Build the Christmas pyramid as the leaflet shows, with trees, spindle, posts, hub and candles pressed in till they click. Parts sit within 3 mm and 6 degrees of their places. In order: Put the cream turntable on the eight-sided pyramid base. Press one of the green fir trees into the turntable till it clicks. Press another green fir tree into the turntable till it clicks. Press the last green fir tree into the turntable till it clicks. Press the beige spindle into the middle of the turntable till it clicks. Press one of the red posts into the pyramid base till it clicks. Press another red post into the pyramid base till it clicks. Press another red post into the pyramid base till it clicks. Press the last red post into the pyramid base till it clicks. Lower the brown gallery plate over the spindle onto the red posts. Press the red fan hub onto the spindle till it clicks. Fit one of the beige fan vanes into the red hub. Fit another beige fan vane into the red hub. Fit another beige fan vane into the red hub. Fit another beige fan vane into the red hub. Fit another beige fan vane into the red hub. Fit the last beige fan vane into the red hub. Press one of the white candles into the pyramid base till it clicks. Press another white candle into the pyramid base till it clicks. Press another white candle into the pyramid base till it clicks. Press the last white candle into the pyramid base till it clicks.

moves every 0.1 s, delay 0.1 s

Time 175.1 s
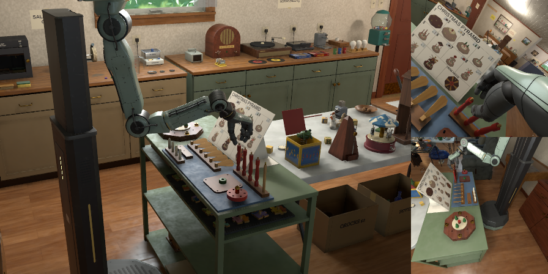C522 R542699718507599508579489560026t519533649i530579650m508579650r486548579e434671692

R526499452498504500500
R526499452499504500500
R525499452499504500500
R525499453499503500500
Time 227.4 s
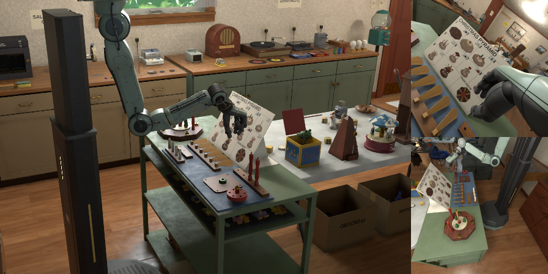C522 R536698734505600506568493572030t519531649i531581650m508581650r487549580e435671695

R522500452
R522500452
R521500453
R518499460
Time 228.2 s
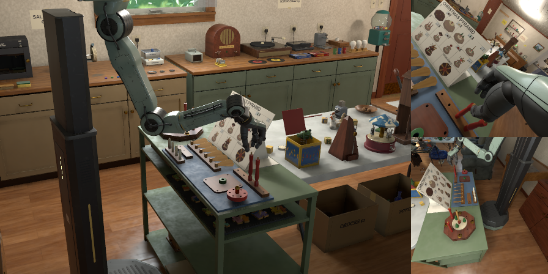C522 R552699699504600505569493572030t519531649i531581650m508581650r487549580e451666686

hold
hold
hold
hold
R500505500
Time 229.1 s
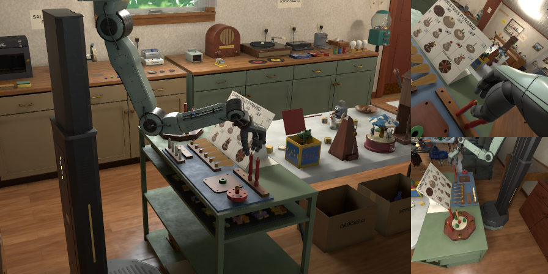C522 R553703699505600505569493572030t519531649i531581650m508581650r487549580e450667686

R500512500t500506500
R499507500t500505500i500495500m500495500
Rt500505500i500495500m500495500
Rt500505500i500495500m500495500
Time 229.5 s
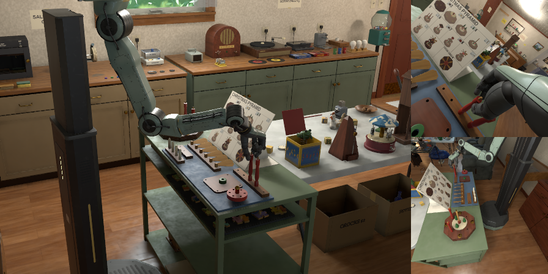C522 R553709699505600505569493572020t520537649i531577650m508576650r487549580e449667686

Rt500505500i500495500m500495500
Rt500505500i500495500m500495500
Rt500500499i500495500m500499500
Rt500505498i500499499m500498499
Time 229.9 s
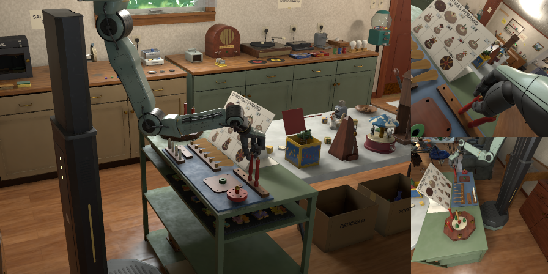C522 R553709699505600505569493572010t520542649i531571650m508571650r487549580e449667686

Rt501512496i499497498m500496497r500500498
Rt502518495i499495498m500493497r500500496
R500499501t501516495
R500493501i498493498m499492497r500500497
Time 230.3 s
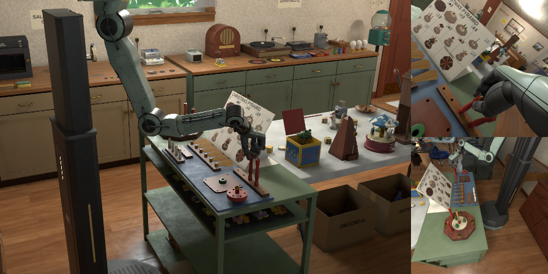C522 R553709699505600505569493572007t520544648i531571650m508571649r487549578e449667686

R500487500r500500497
R500485500t501515495r500500497
R500487500i499492497r500501497
R500491500r500501497
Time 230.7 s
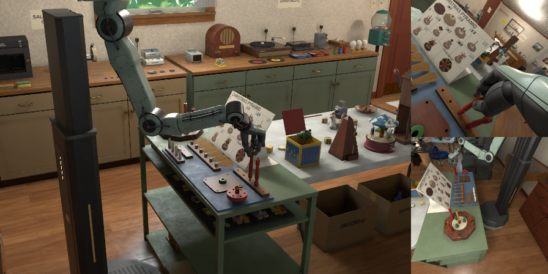C522 R552704699506600505569493572007t520544648i530571650m508570650r487549573e449667686

R500497500m500492496r500501497
Rr500501497
hold
R500499500r500501498
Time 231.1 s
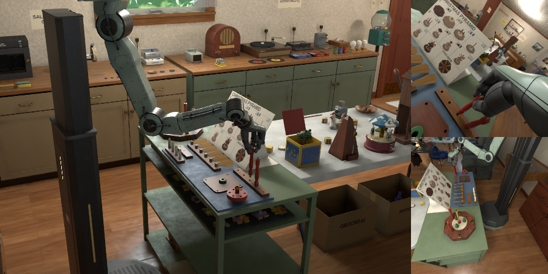C522 R553702699505600505569493572006t520544648i531570649m508570649r487550570e450667686

R499494502
R497488506
R491482518t501516494m500491496r500501499
R485479531
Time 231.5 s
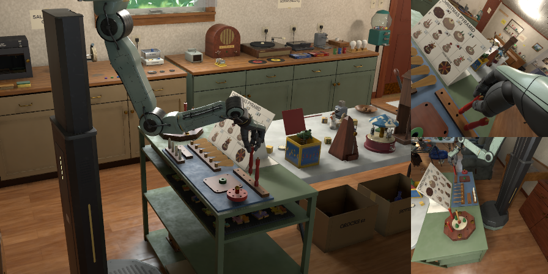C522 R552699700506600505569493572006t520544648i531570649m508570649r486551568e450667686

R480479540
R477481544
R476484546
R475486547
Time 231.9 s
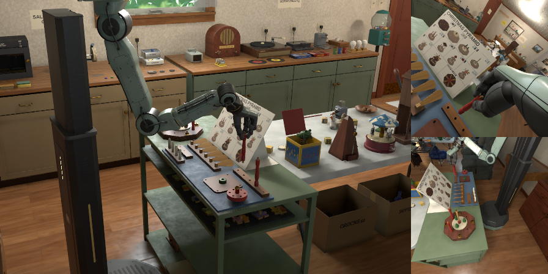C522 R544690716506600504569493572006t520544648i531570649m509570649r486552567e444669691

R474488546
R473489546500500501500
R472490546
R471491546
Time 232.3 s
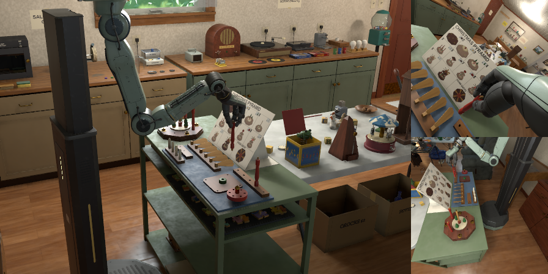C522 R532685736505600504570494572006t520544648i531570649m509570649r486552567e437670696

R471492545
R471492545
R470493545
R470494545
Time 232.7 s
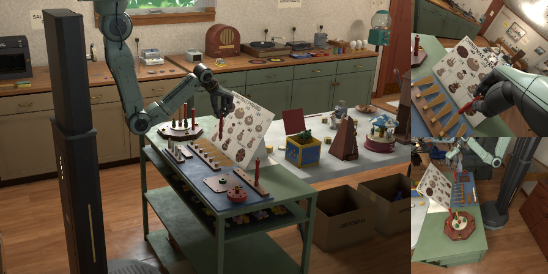C522 R519681756505600504570494571006t520544648i531570649m509570649r486552567e431671700

R469494544
R468495544
R468495544
R468496544
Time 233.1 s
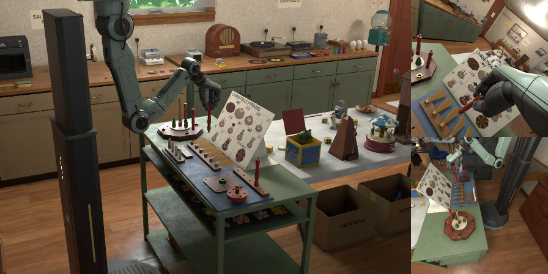C522 R506679773505600503570494571006t520544648i531570649m509570649r486552567e429671703

R467498544
R466499543500499500500
R466499543
R466500542
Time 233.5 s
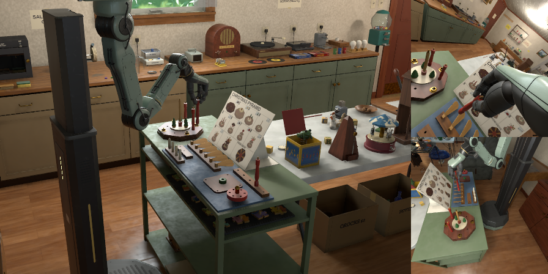C522 R489677795506600503569494572006t520544648i531570649m509570649r486552567e428670710

R466502542
R466503542
R466504542
R466506543
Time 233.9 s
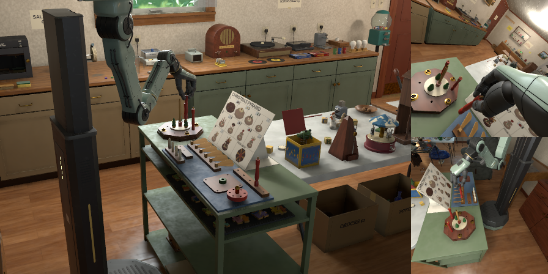C522 R474678813506600503569494572006t520544648i531570649m509570649r486552567e426669719

R467508543
R469510543501499500500
R471514543
R473517543
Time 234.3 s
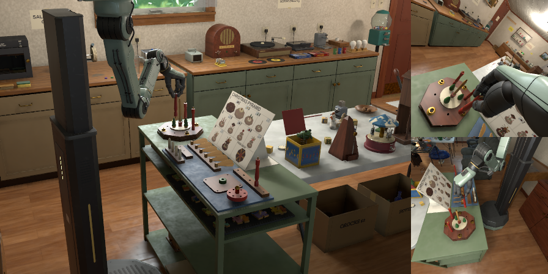C522 R459682832506600503569494572006t520544648i531570649m509570649r486552567e423665730

R476522543502500499500
R481526541
R487531535
R493532528
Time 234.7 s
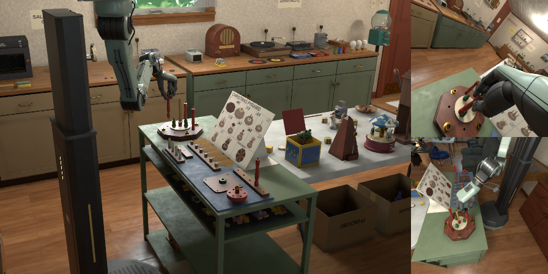C522 R448691851507600504569493572006t520544648i531570649m509570649r486552567e419660741

R498527516
R501518505
R502509499
hold
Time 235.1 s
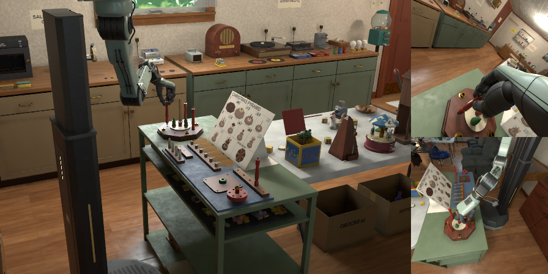C522 R446703859507600504569492572006t520544648i531570649m509570649r486552567e419657746

hold
hold
hold
hold
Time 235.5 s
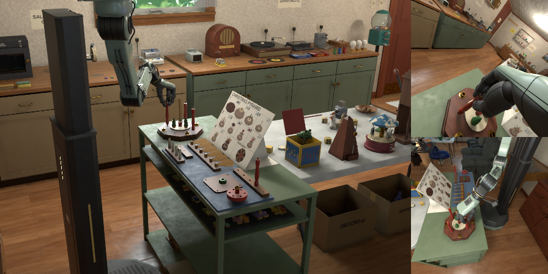C522 R446703859507600505569492572006t520544648i531570649m509570649r486552567e419658746

hold
R500501500501500499500
R500502500
R500504500
R501505500
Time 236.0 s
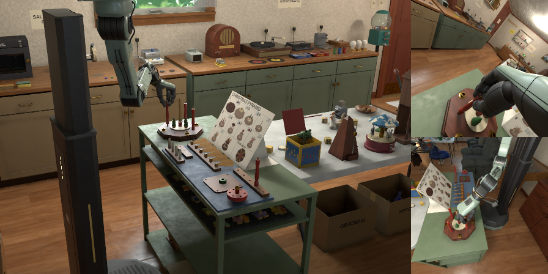C522 R446704859507600506569491572006t520544648i531570649m509570649r486552567e419658745

R501505500
R500505499
R500506499
R500505500
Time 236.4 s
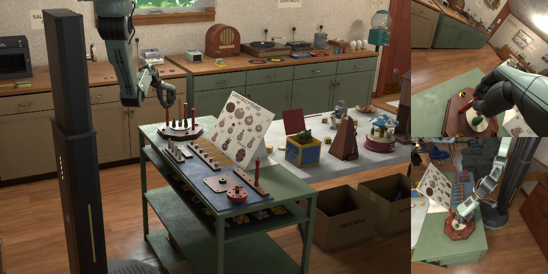C522 R446706859507600506569491572006t520544648i531570649m509570649r486552567e419658745

hold
R500500500t500516495m499491496
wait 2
R500501500t501521493i498491497m499488495
R500503500t502527489i497488495m499485493
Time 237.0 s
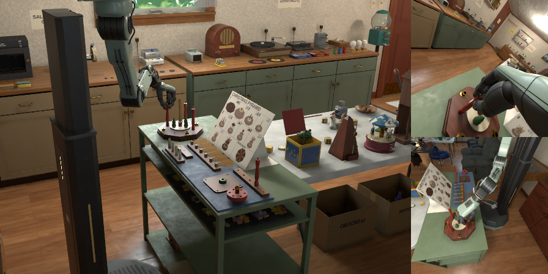C522 R446707859507600506569491572006t520544648i531570649m508570649r486552567e419658745

R500505499i497487495
R499507499t502527489
R499509499
R499511498
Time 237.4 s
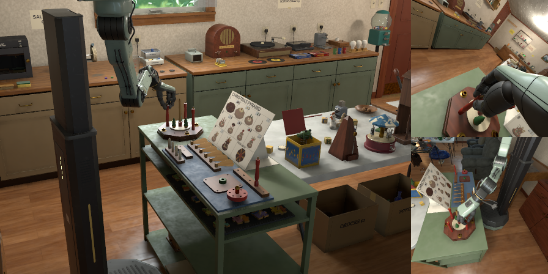C522 R446708859508600506569490572005t520545648i530569649m508570649r486552567e419658745

R499513498
R499515498
R499517498t503528488m499486494
R501501501
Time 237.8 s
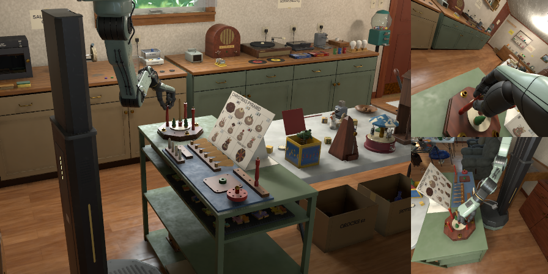C522 R446708859508599507569489572005t520545648i530569649m508570649r486552567e419658745

hold
R502500502500500500500
hold
R501500500
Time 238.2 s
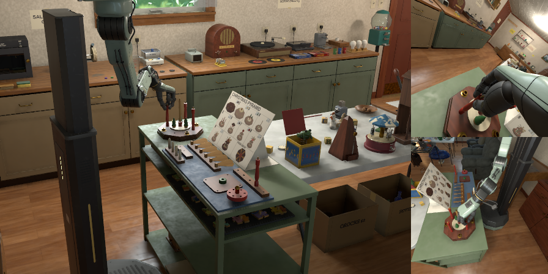C522 R446708859508600506569491572004t520545648i530569649m506570649r486552567e419658745

hold
R501500500t501515495i499493498m501493497
Rt500501500i500501500m500499500
Rt500499500m500501500
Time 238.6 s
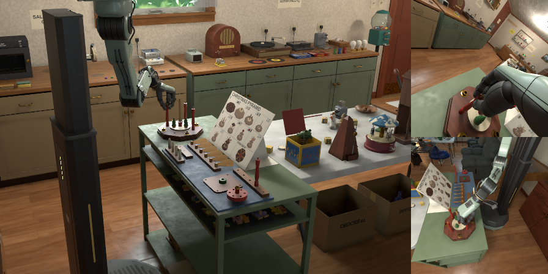C522 R446708859508600506569490572005t520545648i530569649m507570650r486552567e419658745

hold
Rt500500499i500501500m500501500
Rm500501500
Rt500496500i500505500m500505500r500500501
Rt499490500i500510500m500509500r500498505
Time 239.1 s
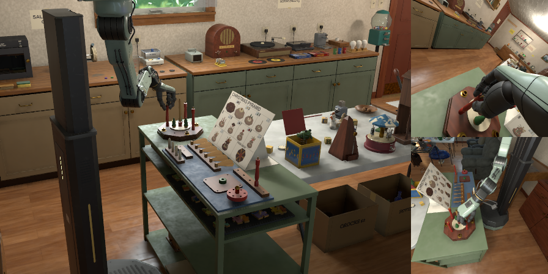C522 R446708859508600506569490572010t520542648i531572650m507572650r486552567e419658745

Rt499489500m501507500r500499506
Rt499494500i500504500m501503500r500499506
Rt500499500i500499500m501500500r500499506
Rr500499505
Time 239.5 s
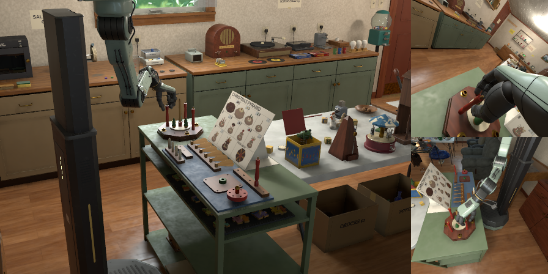C522 R446708859508600506569490572028t519532648i531581650m507579650r486551574e419658745

R500496500r500498505
R501490500
R501483499t500498500i500502500m500502500
R500476498
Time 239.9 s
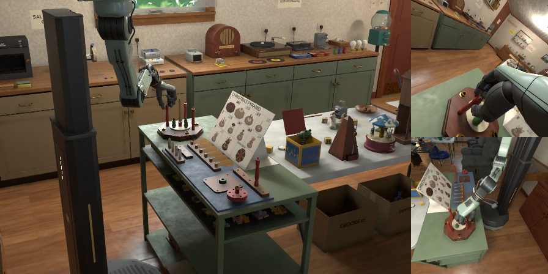C522 R447705859508600506569490572026t519533648i531579650m508579650r487548579e419658745

R504473492
R510476481499501501500
R517481468
R522484459
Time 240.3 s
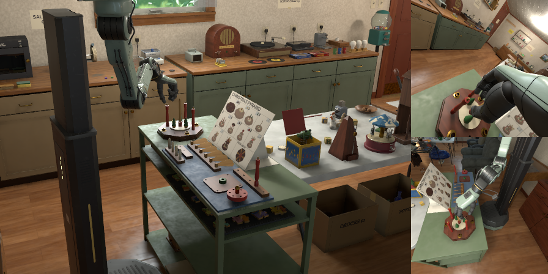C522 R449695853507600506569491571030t519531648i531581650m508581650r487548580e420659742

R525488454500501500500
R526492453499502500500
R526494453499502500500
R527496453499502500500
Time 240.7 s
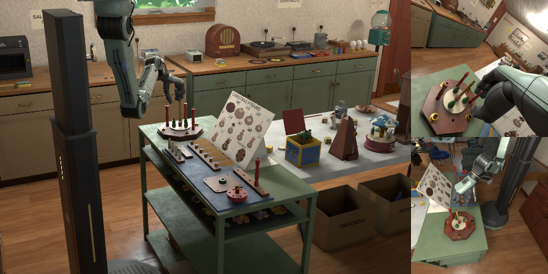C522 R459690836507600506570491570030t519531648i531581650m508581650r487548580e422666729

R528497454499502501500
R529499453499502501500
R529500453499502500500
R529502455499503500500
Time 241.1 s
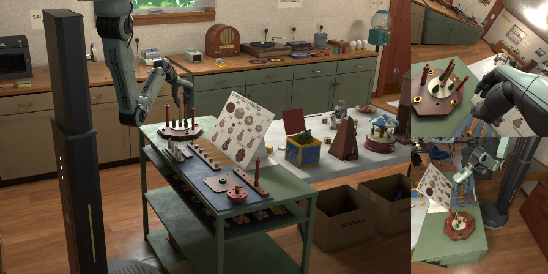C522 R473688813506600506573492568030t519531648i531581650m508581650r487548580e423670715

R529503456499503500500
R530504456499503500500
R531506456499503500500
R531507457499503500500
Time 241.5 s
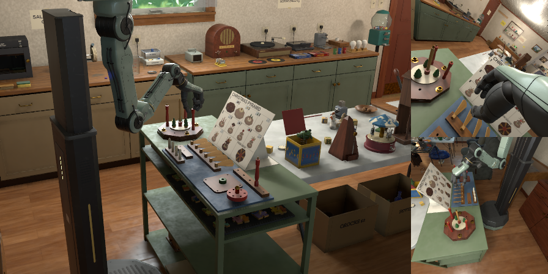C522 R487690794506600505575492565030t519531648i531581650m508581650r487548580e422672703

R532507457499503500500
R532508457499504500500
R531508457500504500500
R531507457500503499500
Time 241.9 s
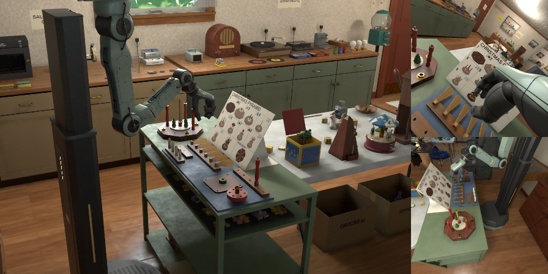C522 R501693775505600505578493562030t519531648i531581650m508581650r487548580e420673697

R531506457499503499500
R530506457499503500500
R530506457
R530505456499502499500
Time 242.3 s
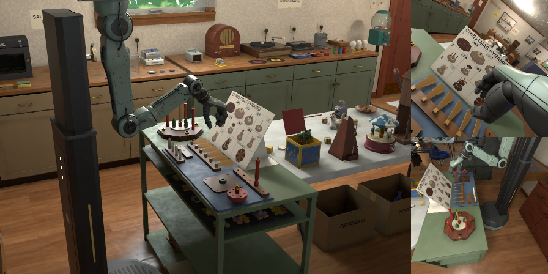C522 R515696756505600505581493559030t519531648i531581650m508581650r487548580e419673695

R530503455499503499500
R529503455
R528502455500502500500
R528502455499502500500
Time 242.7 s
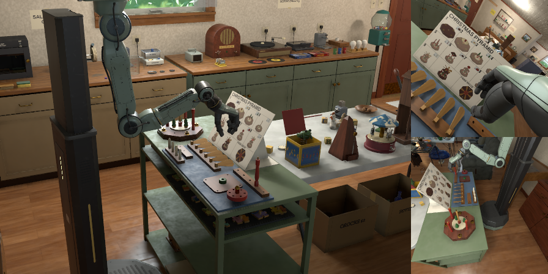C522 R528697736506600505582493557030t519531648i531581650m508581650r487548580e423672694

R528502454499502500500
R528500454499502499500
R527500454499502499500
R527500454499502500500
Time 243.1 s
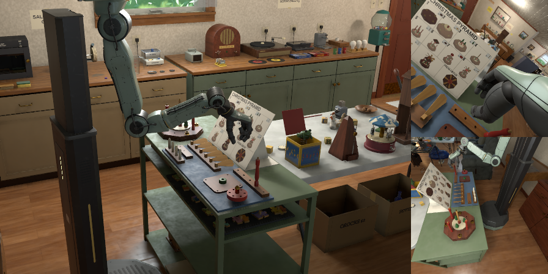C522 R539698719506600504583493555030t519531648i531581650m508581650r487548580e432671693

R527500454
R526500454500502500500
R524500457
R520500463
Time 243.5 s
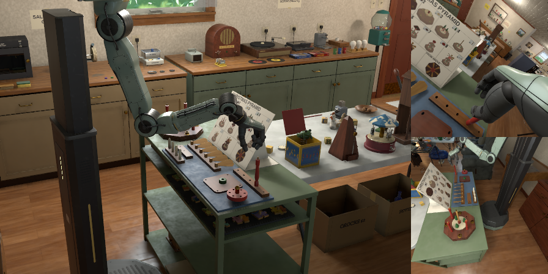C522 R553698696505600505585493552030t519531648i531581650m508581650r487548580e444669688

R514501474499501499500
R507503487
R503503495
hold
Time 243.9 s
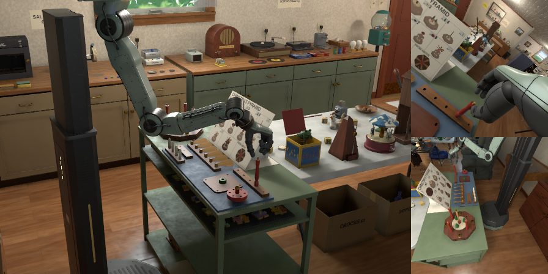C522 R558699687506600504585493552030t519531648i531581650m508581650r487548580e451666684

hold
hold
hold
hold
R500504501
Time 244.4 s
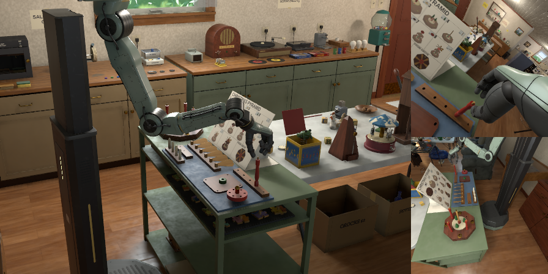C522 R558699686506600504585493552030t519531648i531581650m508581650r487548580e451666684

R500510501
R500515500
R500517500499500500500t500501500i500499500m500498500
R499515500t500504500i500496500m500495500
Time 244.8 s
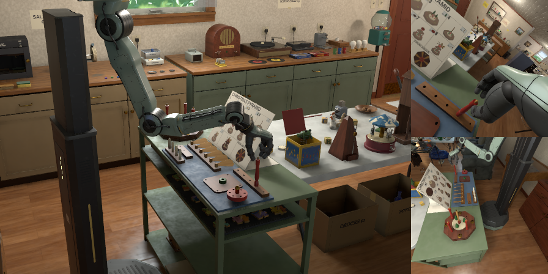C522 R559704687506600504585493552030t519531648i531581650m508581650r487548580e450666684

R499512500500500500500
R500507500t500504500i500496500m500495500
R500502500t500503500i500496500m500495500
Rt500503500i500496500m500495500
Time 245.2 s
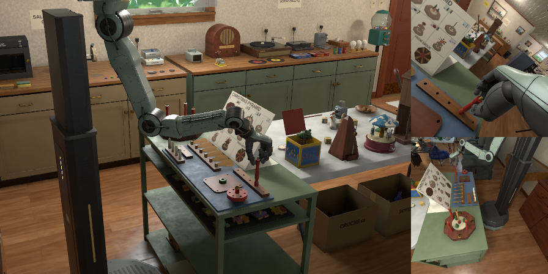C522 R558709687506600503585493552021t520536648i531577650m508575650r487548580e449667684

Rt500503500i500496500m500495500
Rt500503500i500496500m500495500
Rt500503500i500496500m500495500
Rt500504500i500496500m500495500
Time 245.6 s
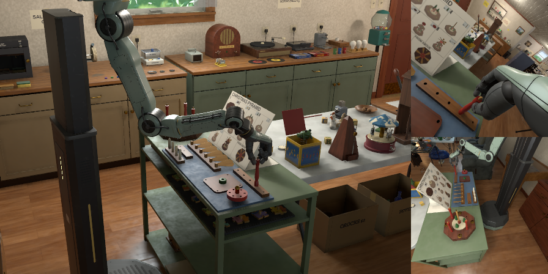C522 R558708687506600503585493552013t520539648i531572650m508570650r487548580e449667684

Rt500501500i500495500m500495500
Rt500502500i499499500m500498499
R500499500t501509497i499497498m500496497r500500498
R500494500t501517495i498495497m500494496r500500496
